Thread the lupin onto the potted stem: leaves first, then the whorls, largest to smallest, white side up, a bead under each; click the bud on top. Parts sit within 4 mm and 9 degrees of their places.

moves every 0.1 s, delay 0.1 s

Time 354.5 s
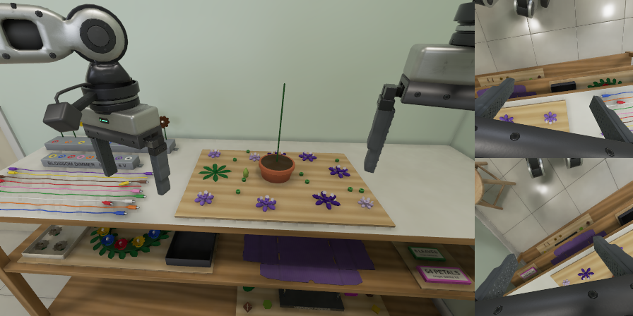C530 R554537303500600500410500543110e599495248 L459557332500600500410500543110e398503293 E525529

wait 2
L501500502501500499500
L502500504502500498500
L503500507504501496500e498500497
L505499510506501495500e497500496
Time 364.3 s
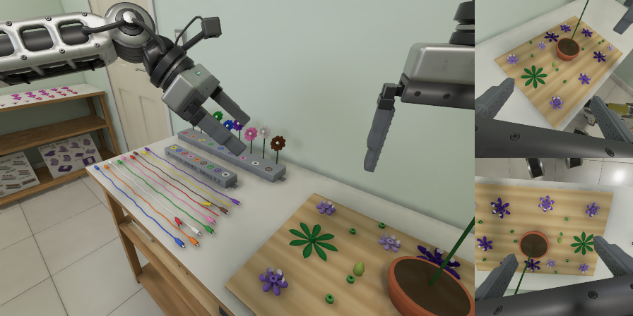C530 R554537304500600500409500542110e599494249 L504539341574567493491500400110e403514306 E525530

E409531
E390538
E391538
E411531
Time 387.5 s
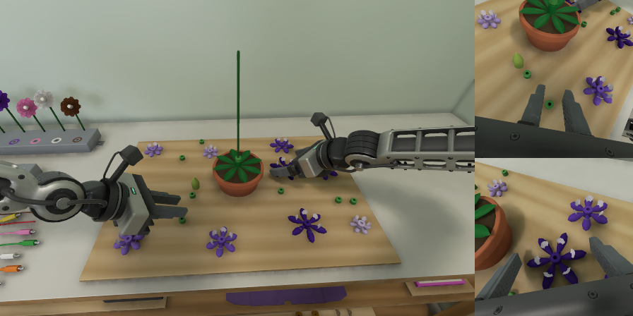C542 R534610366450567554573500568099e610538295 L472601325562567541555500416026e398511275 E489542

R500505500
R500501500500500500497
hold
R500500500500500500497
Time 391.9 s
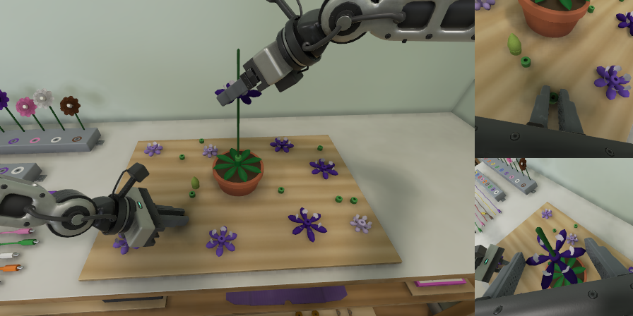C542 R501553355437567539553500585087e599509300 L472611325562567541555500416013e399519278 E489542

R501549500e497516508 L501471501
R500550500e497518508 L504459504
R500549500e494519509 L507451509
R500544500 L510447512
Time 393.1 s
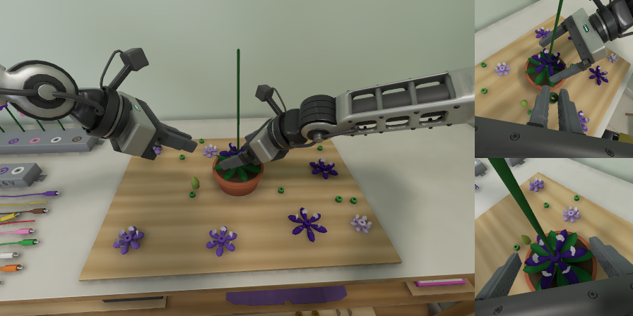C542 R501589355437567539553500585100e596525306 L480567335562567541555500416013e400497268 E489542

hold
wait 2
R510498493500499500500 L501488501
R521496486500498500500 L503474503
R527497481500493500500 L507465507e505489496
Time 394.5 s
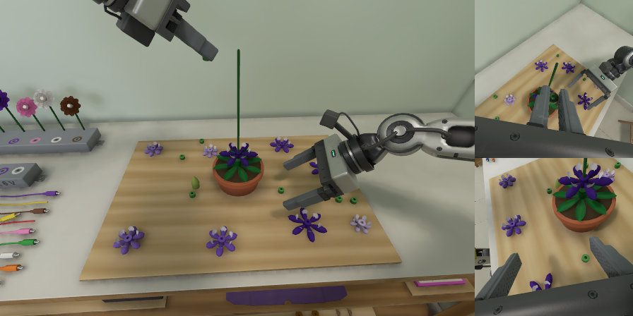C542 R529593331426567508512500599100e620533282 L492529348562567541555500416013e410488270 E489542

R524512476500486500500 L518495513
R517514482500490500500 L511499508
R509515491 L505500504
R503512497
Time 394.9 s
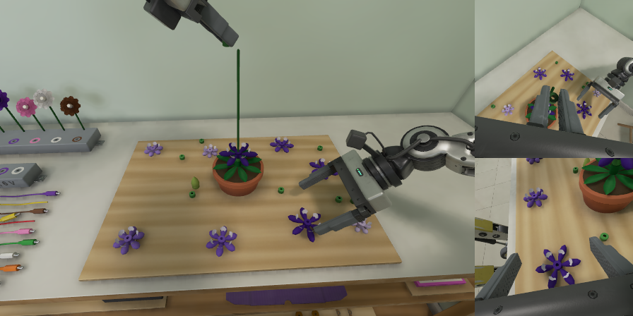C542 R538598321426567495494500600100e624535274 L499527352562567540555500416013e418488275 E489542

R500507499
hold
hold
hold
R500511500500499500497 L508501505
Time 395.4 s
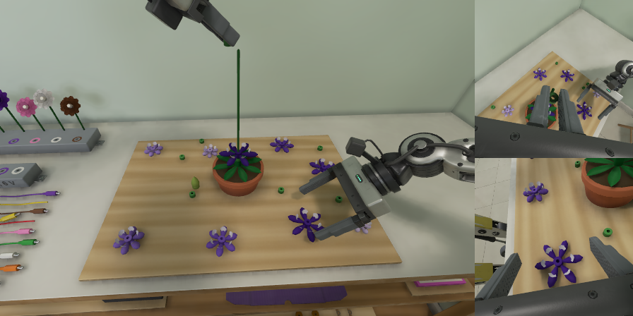C542 R538601321426567495494500600100e624536275 L499527353562567541555500416013e418488275 E489542

R499523499500499500496 L514502509
R500525499500500500500 L512505507
R500519500500500500497 L504506502
R500511500 L500508500
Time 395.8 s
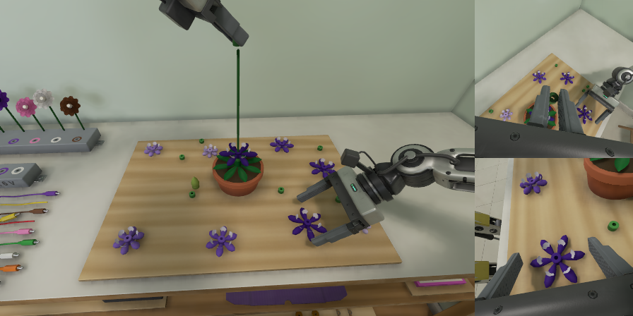C542 R538608321426567494493500600096e622537277 L503528355562567540555500416013e422489278 E489542

R499505500500500500497 L499512500
R500502500 L500518500
R500501500501500499497 L500525500
L500538500e499510506
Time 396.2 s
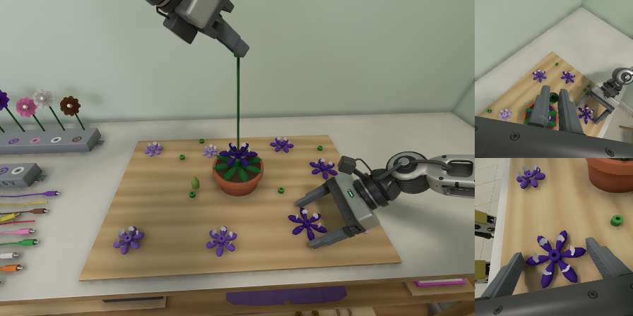C542 R538611321426567494493500600087e622538278 L503535355562567541555500416013e421491280 E489542

R500500501500500500497 L500550500e499514509
L500556500e500518512
R500500500 L500556500
R500500499500500500497 L500556500
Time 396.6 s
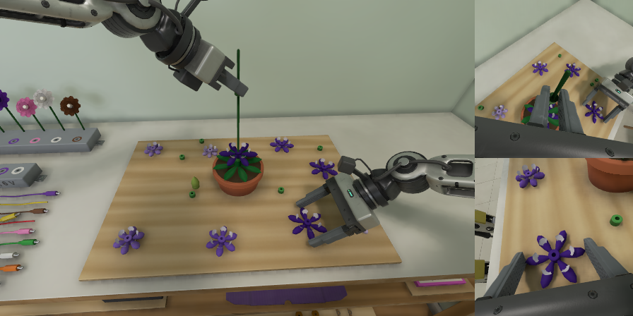C542 R538612321426567495493500600085e622538278 L503553355562567541555500416013e421496283 E489542

R500498500 L500555499
R500487500 L500550499
R500474500 L500542500
R499464500500501500500 L499528500
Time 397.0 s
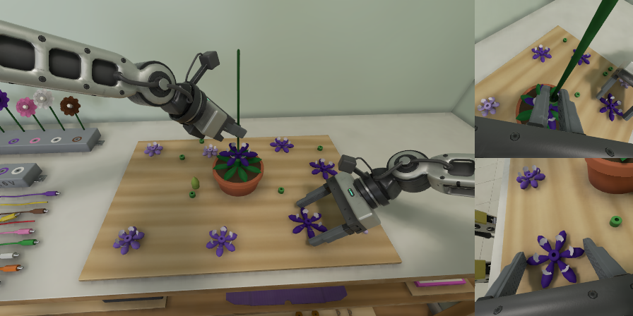C542 R538609321426567495493500600082e622538277 L503576355562567541555500416013e423507288 E489542

R499462501500502500497 L499515500500500500507
R498466501500501500496 L500505500
R498475501500501500509
R499486501500500500497
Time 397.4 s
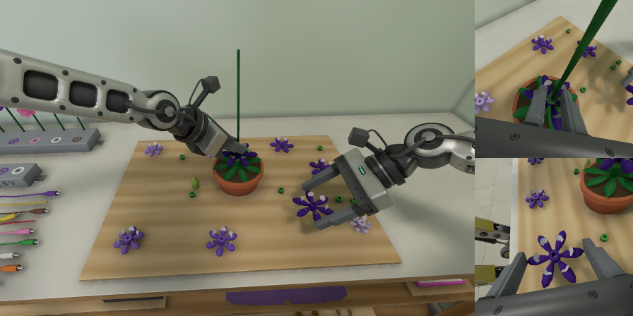C542 R538594321426567496494500600081e625535273 L503585355562567541555500416020e423512290 E489542

R500495500500500501496
R500500500499500501509
R500501500499500500497
hold
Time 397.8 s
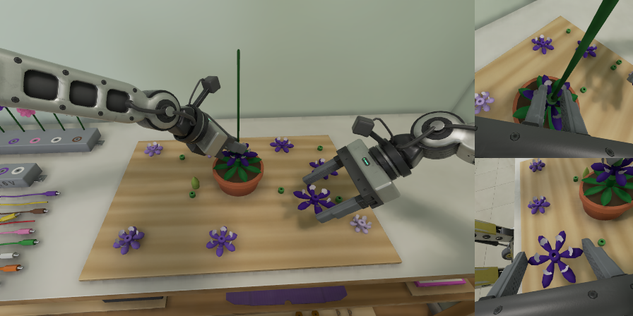C542 R537591321426567496495500600079e625534272 L503585355562567541555500416020e423512290 E489542

hold
R500500500501500500496
R500500500501500500509
R500500500500500500509
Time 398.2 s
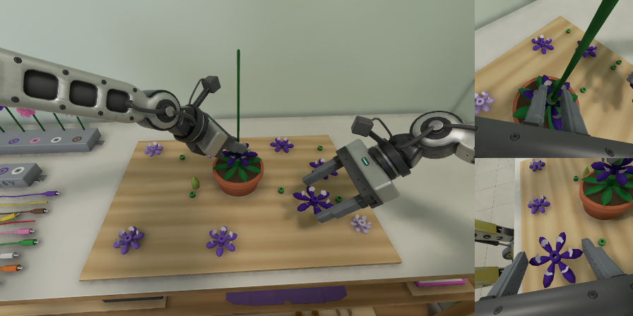C542 R537591321426567496495500600078e625534272 L503585355562567541555500416020e423512290 E489542

hold
hold
R498487501 L489497494
R496472502 L476494491500499500504
R493458504500501500500 L465494506500497500500
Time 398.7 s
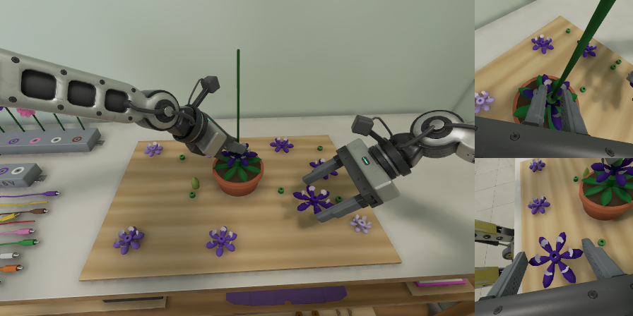C542 R537589321426567496495500600079e625534272 L502584354562567541555500416020e421511289 E489542

R490451508500503500500 L459500524500495500505
R488448510500503500500e496488508 L456509532500494500500e486514497
R487448509500503500500e495486511 L456516531500494500500e484529498
R488447509500504501500e494485511 L458522528500494500500
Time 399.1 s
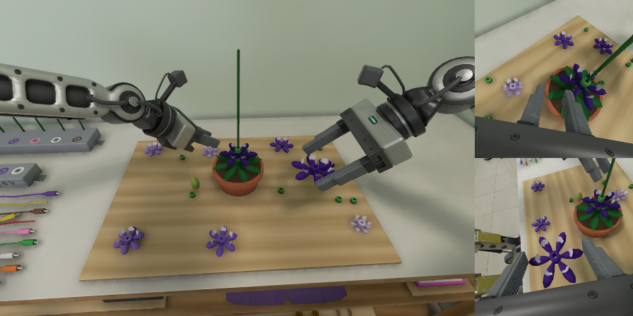C542 R533569324426567499498500600079e624531273 L485584361559567545560500420027e413515286 E489542

R487448510500504501500e492486514 L456529525500493500500
R486449511500503500500 L465526522501495500500
R484450512500503500500 L473524519500496500500
R481452514500504500500 L483519516
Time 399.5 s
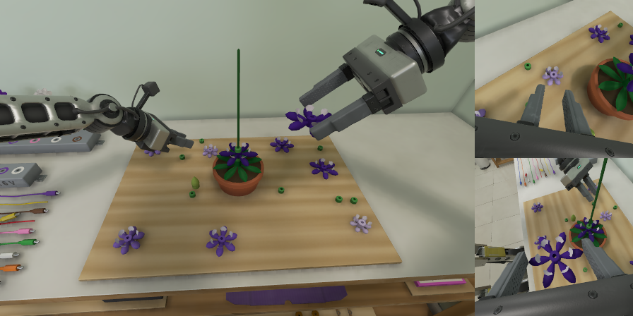C542 R527543329426567503504500600079e619522282 L466596373555567550567500426027e407533286 E489542

R477456517500504500500 L492513512
R469470524500504501500e473476527 L497506506
R463486530500503501500 L499502502
R465496531500503500500
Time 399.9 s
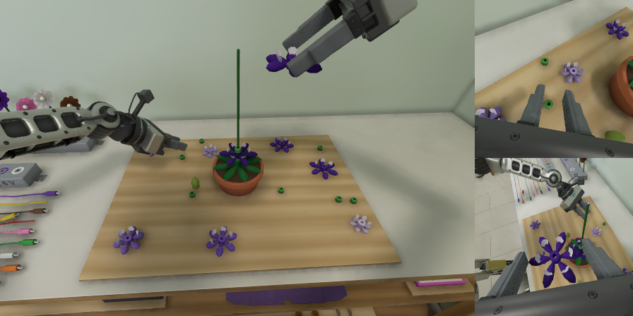C542 R517528336426567506509500600079e611514290 L463601377555567550568500427027e409538287 E489542

R472500529
R481502523
R489501516
R495500508
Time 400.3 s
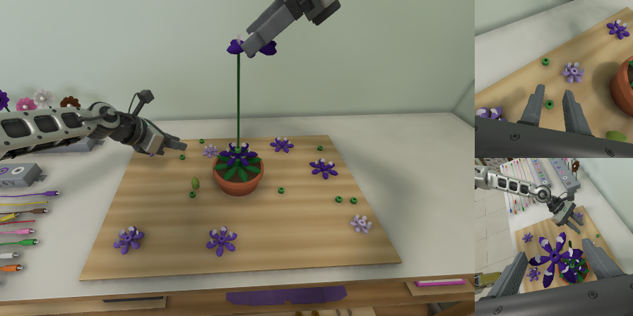C542 R504527349427567508511501599079e598510301 L463601378555567550568500427027e409538287 E489542

hold
hold
hold
R498497502 L500511500500499500497
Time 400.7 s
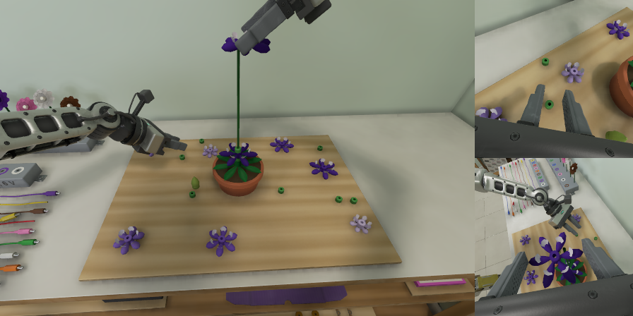C542 R504527350426567508512500599079e598510302 L463601378555567550568500427027e409538287 E489542

R496495505 L500522500500499500496
R493498509 L501525500
R491502511 L500519500500500500497
R494504508 L500512500
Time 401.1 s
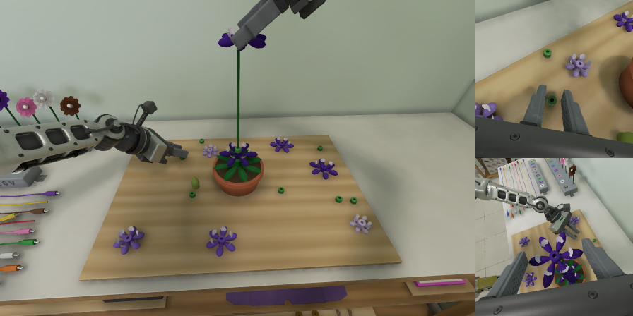C542 R501526353426567508511500599079e595510303 L463609378554567551569500427020e411543287 E489542

R498505503 L500505500500500500497
R500508500
R500512500 L500500500500500501497
R500518500
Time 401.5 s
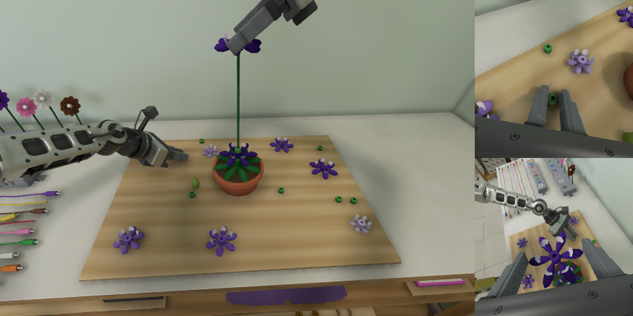C542 R500529355426567508512500599079e594510304 L463611378554567551569500427014e412546287 E489542

R500524500e505507499 L500500500500500500497
R500537500e507512499
R500548500e508519500
R501554500e507522501 L500500500500500500496
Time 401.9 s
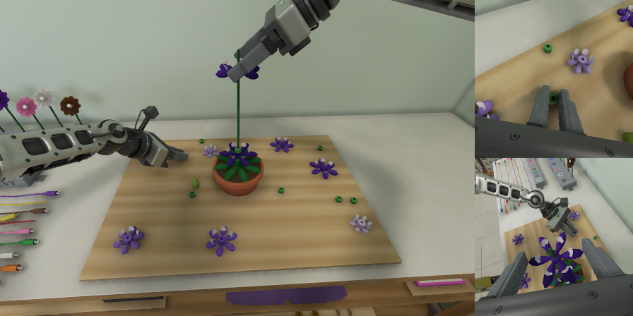C542 R500542355426567508512500599079e596514304 L463611378554567551569500427014e412545287 E489542

R501554500e505521501 L500498500500500500509
R500554500e502519502 L500487500
R500553500 L501473499
R500547500 L505460494
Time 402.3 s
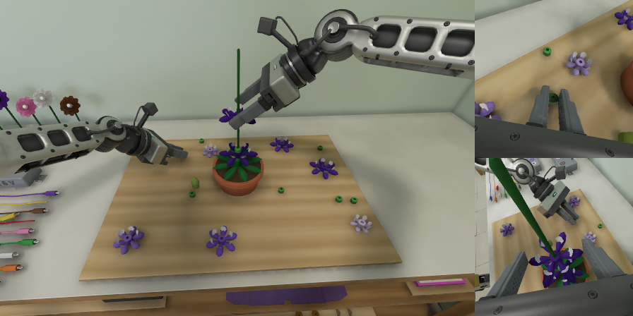C542 R500568355426567508512500599079e597526305 L463605377554567551569500427014e410541287 E489542

R500540500 L510454489
R500527500 L512455487
R500514500501501500515 L513461486
R500505500 L511470488
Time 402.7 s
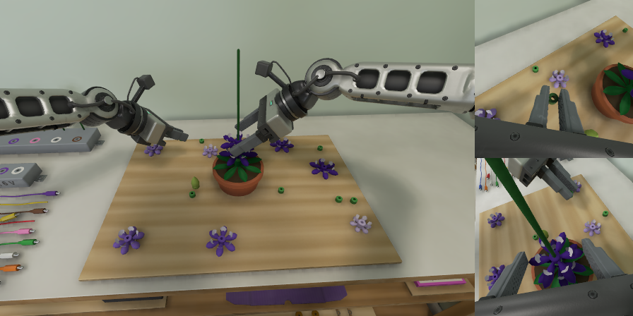C542 R500581355426567508512500599079e597531306 L467589373554567551569500427014e407528285 E489542

R500501500500500500500 L509478490
R500500500 L505488495
hold
hold
